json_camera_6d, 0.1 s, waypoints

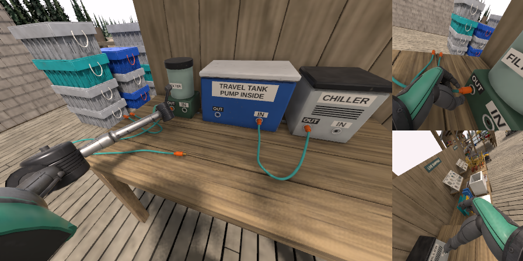R 455 -112 -67, 35 -24 91, 92 25 -29, 96, tips 15 -12 123, 21 106 124, 4 106 125, -13 107 122, -28 104 102. L -156 -105 729, 31 0 95, 94 17 -30, 11, tips 15 -28 124, 15 -65 126, 7 -44 72, -10 -41 63, -21 -39 57. Base. Head 20 30. Camera 425, -6 -78 -62
{"right": {"position": [0.455, -0.112, -0.067], "rotation": [0.161, -0.936, -0.313, 0.924, 0.254, -0.286], "gripper": 0.096, "thumb": [0.015, -0.012, 0.123], "index": [0.021, 0.106, 0.124], "middle": [0.004, 0.106, 0.125], "ring": [-0.013, 0.107, 0.122], "little": [-0.028, 0.104, 0.102]}, "left": {"position": [-0.156, -0.105, 0.729], "rotation": [0.166, -0.985, -0.050, 0.936, 0.174, -0.305], "gripper": 0.011, "thumb": [0.015, -0.028, 0.124], "index": [0.015, -0.065, 0.126], "middle": [0.007, -0.044, 0.072], "ring": [-0.010, -0.041, 0.063], "little": [-0.021, -0.039, 0.057]}, "base": [0.000, 0.000, 0.000], "head": [0.351, 0.519]}

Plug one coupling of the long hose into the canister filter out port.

{"right": {"position": [0.455, -0.112, -0.067], "rotation": [0.161, -0.936, -0.313, 0.924, 0.255, -0.285], "gripper": 0.096, "thumb": [0.015, -0.012, 0.123], "index": [0.021, 0.106, 0.124], "middle": [0.004, 0.106, 0.125], "ring": [-0.013, 0.107, 0.122], "little": [-0.028, 0.104, 0.102]}, "left": {"position": [-0.156, -0.105, 0.729], "rotation": [0.166, -0.985, -0.047, 0.936, 0.173, -0.305], "gripper": 0.011, "thumb": [0.014, -0.029, 0.124], "index": [0.015, -0.066, 0.126], "middle": [0.006, -0.044, 0.073], "ring": [-0.010, -0.042, 0.064], "little": [-0.021, -0.039, 0.060]}, "base": [0.000, 0.000, -0.001], "head": [0.334, 0.512]}
